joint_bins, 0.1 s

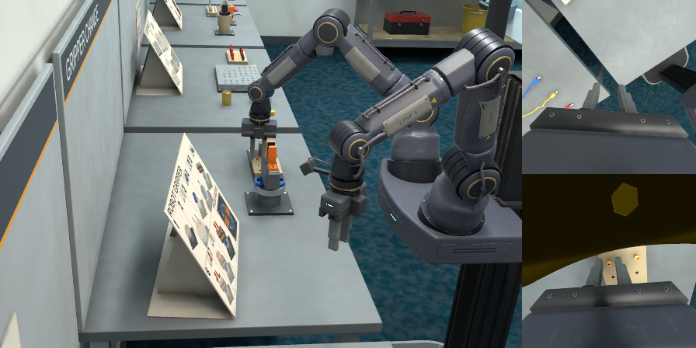R joints 6 47 -33 85 8 43 65, 488 -419 36, 0 0 -100, -99 14 0, 22. L joints 7 14 -14 100 -17 60 -55, 410 381 205, 0 -1 -100, -68 -74 1, 32. Torso joints 579. Base. Camera 734 1535 921, -12 -89 -43, -99 11 5

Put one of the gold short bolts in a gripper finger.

127 128 127 129 128 126 129 1 128 128 128 128 128 128 128 75 128 128 128 128
